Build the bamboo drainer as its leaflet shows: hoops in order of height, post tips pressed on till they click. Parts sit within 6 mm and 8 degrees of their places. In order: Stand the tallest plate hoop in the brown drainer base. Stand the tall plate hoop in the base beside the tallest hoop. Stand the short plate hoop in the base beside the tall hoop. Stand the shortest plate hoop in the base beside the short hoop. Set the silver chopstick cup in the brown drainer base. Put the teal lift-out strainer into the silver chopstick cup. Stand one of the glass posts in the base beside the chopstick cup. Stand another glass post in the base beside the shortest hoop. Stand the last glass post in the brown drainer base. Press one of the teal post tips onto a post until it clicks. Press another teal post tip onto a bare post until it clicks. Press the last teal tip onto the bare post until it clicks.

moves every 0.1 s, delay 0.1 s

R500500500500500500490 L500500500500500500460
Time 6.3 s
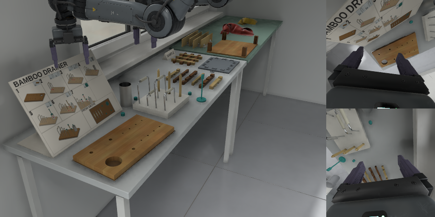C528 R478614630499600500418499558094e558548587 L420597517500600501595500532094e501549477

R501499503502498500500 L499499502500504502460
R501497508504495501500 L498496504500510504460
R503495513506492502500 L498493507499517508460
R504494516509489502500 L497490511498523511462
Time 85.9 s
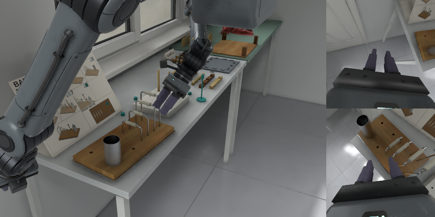C528 R498635505442577472457500590044e537564602 L409630401461577551580500560025e480514359

R529497544500507500500e568498524
R528497545501506500500e559488522
R528497545501506500500e555480520
R527497544500507500500e555475517
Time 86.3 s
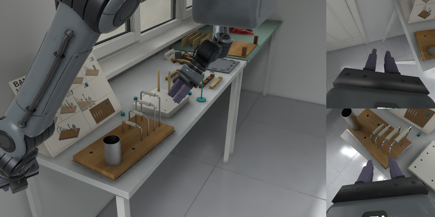C528 R511633524440577478466500594044e564562613 L409630401461577551580500560025e480514359

R528497544500507500500e555471514
R528496544500506500500e553465511
R529496544500506500500
R528496544500506500500e544458503
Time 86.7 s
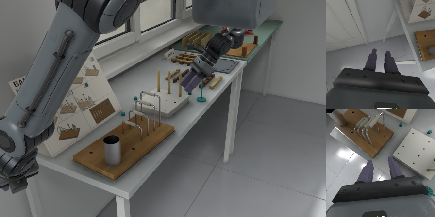C528 R523631544439577484476500597044e588549620 L409630401461577551580500560025e480514359

R528496543500506500500
R529496543500506500500
R529497544501507500500
R528497544501507499500
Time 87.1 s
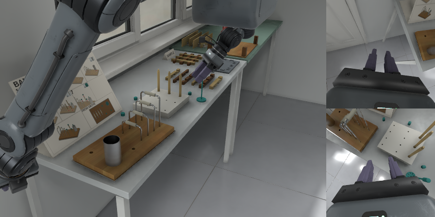C528 R535630564437577491485500599044e606529621 L409630401461577551580500560025e480514359

R528496543500506499500
R528496544500506500500
R528497544500506500500
R523501542500506500500
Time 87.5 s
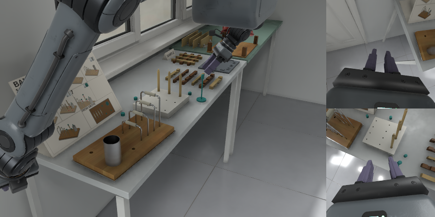C528 R548628584437578497495500600044e617512617 L409630401461577551580500560025e480514359

R516506538500506500500
R504511524
R494514510
R493509502
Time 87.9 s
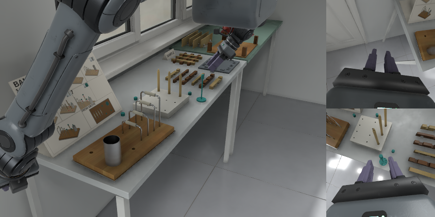C528 R553631597437578501501500600044e620507616 L409630401461577551580500560025e480514359

R497503500501501499500
R500500500
R500500500500500500500
hold
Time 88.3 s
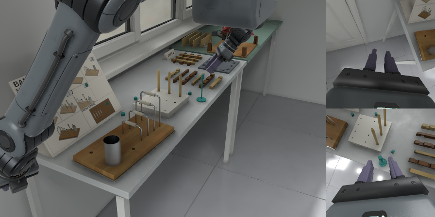C528 R551633597438578502502499600044e618509617 L409630401461577551580500560025e480514359

hold
hold
R496507499
R491515499
R487519499
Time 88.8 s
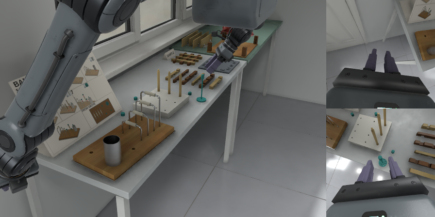C528 R551634597438578502502499600044e617511617 L409630401461577551580500560025e480514359

R485520500
R487517501
R490512501
R495506500
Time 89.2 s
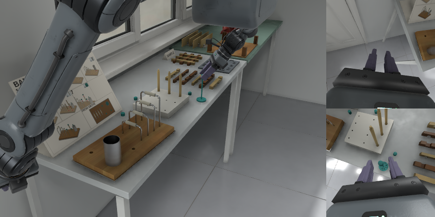C528 R545642597438578501502500600044e612520620 L409630401461577551580500560025e480514359

hold
hold
R501500500500500500460
R500500500500500501460
R500500500500500500460
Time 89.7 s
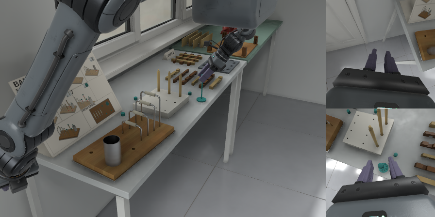C528 R544644597438578502502500600044e611522620 L409630401461577551580500560025e480514359

hold
hold
hold
hold
